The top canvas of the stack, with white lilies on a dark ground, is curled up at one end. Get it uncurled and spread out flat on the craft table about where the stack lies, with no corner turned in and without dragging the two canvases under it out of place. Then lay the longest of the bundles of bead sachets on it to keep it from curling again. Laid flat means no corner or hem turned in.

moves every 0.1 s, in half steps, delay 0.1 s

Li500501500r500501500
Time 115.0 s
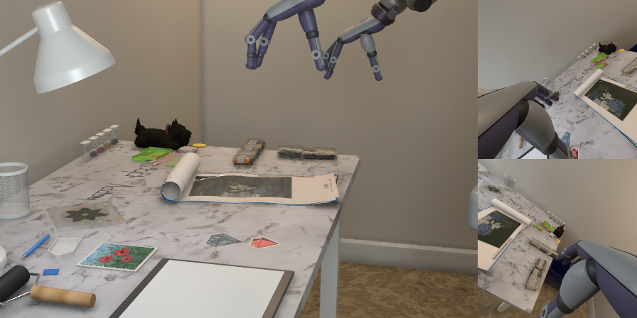C515 R573575739499600500405499530106t516488636i528615637m506616638r482616634 L523551620500600500595500470106t517512636i528385637m506384638r482384634

R497514484495494504500 L496508527t500494501i499506501m500506500r501506500
R491536461489484509500 L492518566t500489501i499511501m500512500r501512500
R488550448486478514500 L488526593500498500500t500489501i499513500m500512500r501512500
R490552444484478518500 L487526598t500488500i499511500m500512500r501512500
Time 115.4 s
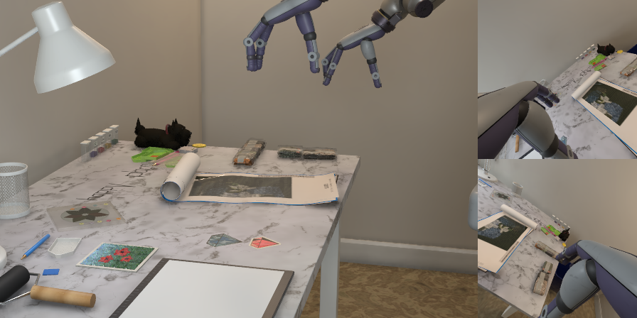C515 R571581732493600493402495520106t516488636i528615637m506616638r482616634 L521554632500600499596500471091t517502637i527396638m505394638r483394634

R492548449486482521500 L488526593t500496500i500501500m500501500r500505500
R495540463492488522500 L491522577t500482501i499508501m500505500r500504500
R496536470495494522500 L491520572501498502500t500498500i500503500r500502500
R501538476499498524500 L489520579t500490500i500506500
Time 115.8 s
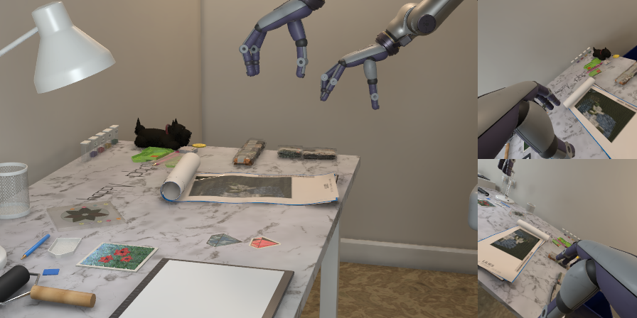C515 R569590723478597485403480512106t516488636i528615637m506616638r482616634 L519559650500600499596500472071t517489638i527404639m505401638r484401634

R507542489504502527500 L488524590t500506499i500496499m500501500
R514542507510508525500 L488526595502498499500i500498499
R521538519515514521500 L487528598
R527532530520518515500 L486528597i500501500
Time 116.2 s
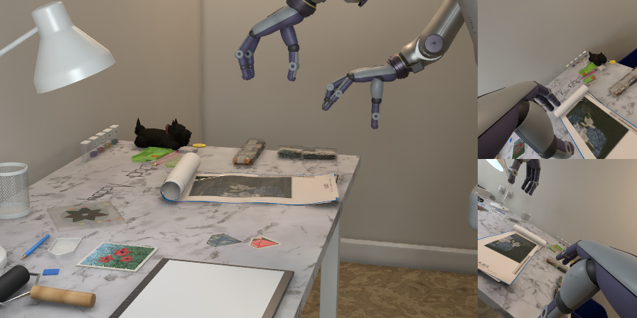C515 R571599724460591494409461515106t516488636i528615637m505616638r482616634 L516565671500600500596500473076t517494637i527402638m506402638r484402634

R533530537523520509500 L487528598501498502500
R526520528518514506500 L489530600
R512508511 L487532598
L488532595500498500500
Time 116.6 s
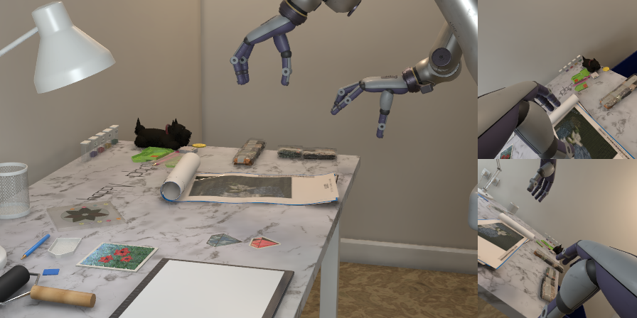C515 R576603730455589509413455519106t516488636i528615637m505616638r482616634 L513572692500600500597500474076t517495637i527403638m506402638r484402634

L487532598
L488534595
L488540595501498502500
L489544591
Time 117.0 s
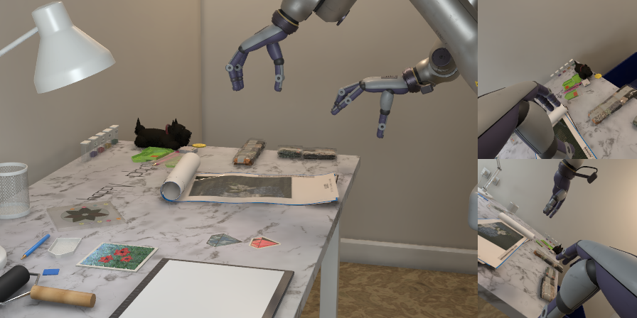C515 R576603730456589509413455519106t516488636i528615637m505616638r482616634 L511580713500600499597499475076t517495637i527403638m506402638r484402634

L491550590
L490554586501498502500
L492558584
L495566576
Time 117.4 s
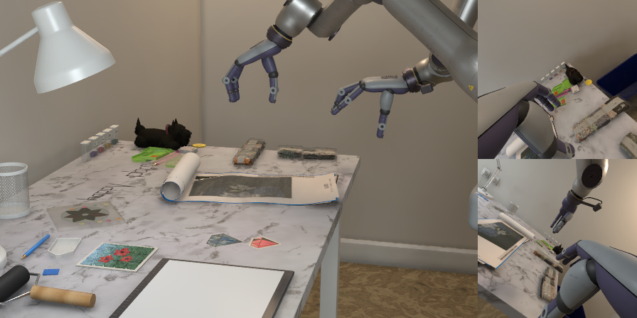C515 R576603730456589509413455519106t516488636i528615637m506616638r482616634 L509592733500600500597500477076t517495637i527403638m506402638r484402634

L496574568
L496570555
L497552541501498502500
L497540534
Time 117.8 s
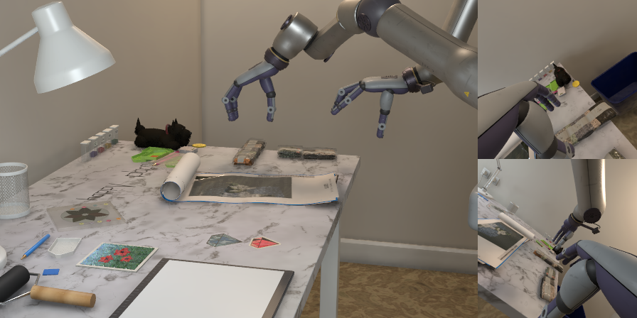C515 R576603730456589509413455518106t516488636i528615637m506616638r482616634 L508606745500600500597500477076t517495637i527403638m506402638r484402634

L497540534
L498528523500500500500
L499512508
hold
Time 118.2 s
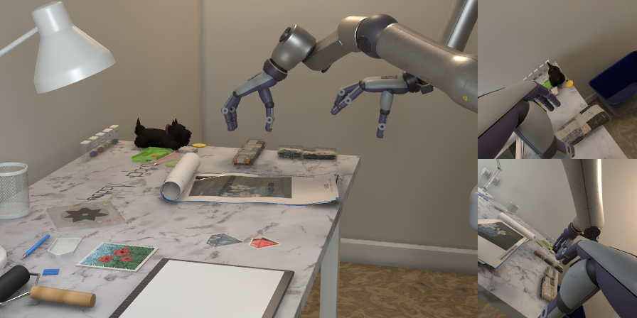C515 R576603730456589509413455518106t516488636i528615637m506616638r482616634 L508612749500600500597500477076t517495637i527403638m506402638r484402634

hold
L500528500t500499500i500501500m500501500r500501500
L500556500t500493500i499507500m500507500r501506500
L499564498t500488500i499512500m500512500r501512500
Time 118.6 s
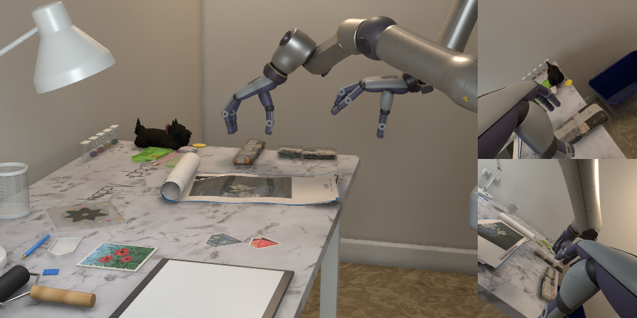C515 R576603730456589509413455518106t516488636i528615637m505616638r482616634 L508618749500600500597500478073t517494637i527404638m506403638r484403634

L500552500t500488500i499512500m500512500r501512500
L498540501t500489500i499512500m500512500r501512500
L500528500t500490500i499511500m500512500r501511500
L500514500t500491500i500505500m500505500r500505500
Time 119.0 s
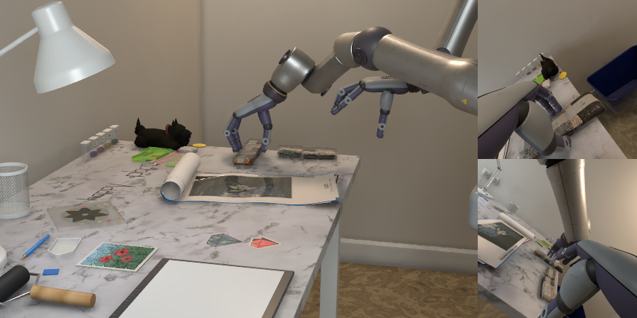C515 R576603730456589509413455518106t516488636i528615637m505616638r482616634 L507627749500600500597500477044t517480637i525419638m506419638r485418634

Lt500498500i500505500m500505500r500505500
Lt500497500
Lt500499499m500502499r501506500
Lt500493499i500504499m500503499r501507500
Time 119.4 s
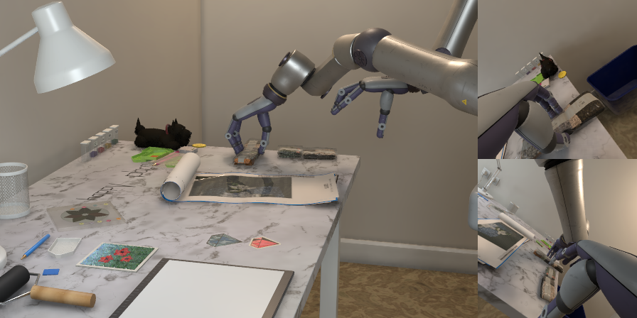C515 R576603730456589509413455518106t516488636i528615637m506616638r482616634 L507627749500600500597500478038t517477637i525423638m505422638r486423634

Lt501489498i499507499m500504499
Lt501489498i499507498
Rt513494498 Lt500490498r500503499
Rt515484493 L500502500t500494499i500504499m500503500r500503499
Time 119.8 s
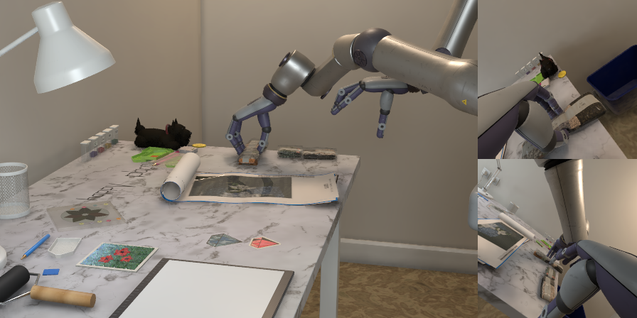C515 R576603730456589509413455518106t519487636i528615637m505616638r482616634 L508627749500600500597500477028t517471636i524427637m505425637r486427634

Rt514478489 Lt500497500i500502500m500502500
Rt512482490 Lt500499500i500501500r500503500
Rt509490493 Li500501500r500503500
Rt511496496 Lt499499500r500503500
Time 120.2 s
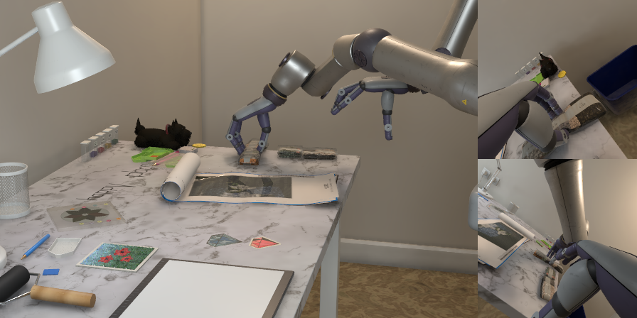C515 R576603730456589509413455518106t537467626i528615637m505616638r482616634 L507627749500600500597500477029t517472636i524427637m506426638r486429634

Rt512497496 Lt499499500i500501500
Rt511499497 Lt499499500
Rt514499495 Lt500499500i500501500
Rt514498494
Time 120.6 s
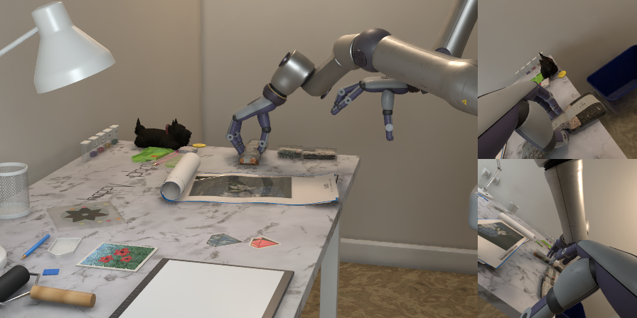C515 R576603730456589509413455518106t551466622i528615637m506616638r482616634 L507627749500600500597500477031t517474637i524426638m506426638r486429634

Rt514500494
Rt512500495 Li500501500
Rt513500494
hold
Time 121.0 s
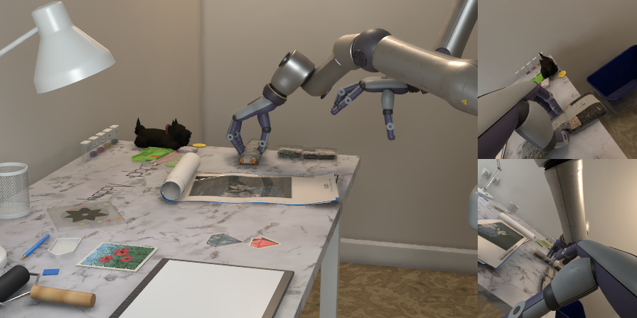C515 R576603730456589509413455518106t569468616i528615637m506616638r482616634 L507627749500600500597500477032t517474637i525426638m506426638r486429634

Rt513500492
Rt512498490
Rt512497489
Rt512500490
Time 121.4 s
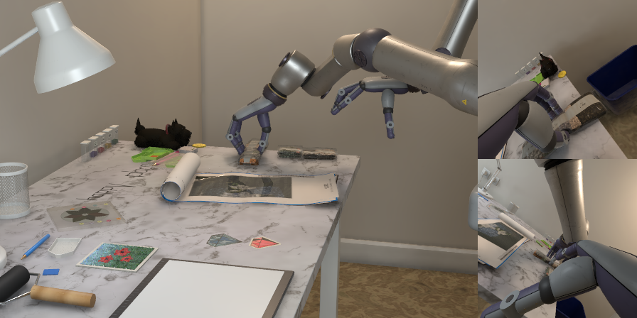C515 R576603730456589509413455518106t584469607i528615637m505616638r482616634 L507627749500600500597500477032t517474637i525426638m505426638r486429634

Rt510502492
Rt512503491
Rt511503491 Lt499499500
Rt508502492
